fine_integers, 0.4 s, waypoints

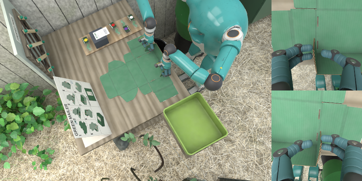R 476 -104 72, 16 1 -99, 10 -99 0, 18, tips 0 -18 129, 12 17 131, -12 17 130. L 477 122 70, 17 -1 -99, -8 -100 0, 18, tips 0 18 129, 12 -17 130, -12 -17 130. Base. Camera 817 658 1254, -9 -39 -92, -89 45 -11
47599,-10368,7167,-31207,-1602,-2529,1819,0,-1813,12886,1152,1733,13070,-1151,1700,13048,47719,12177,7021,31202,-1280,2685,1830,0,1838,12895,1151,-1714,13050,-1152,-1689,13033,0,0,0

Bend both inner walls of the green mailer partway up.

49654,-18110,10172,-30392,-177,-772,4471,0,-3147,13085,1152,3052,13074,-1152,3029,13048,49772,19998,10034,30490,132,931,4476,0,3162,13000,1151,-3048,13049,-1152,-3012,13033,-3,14,0
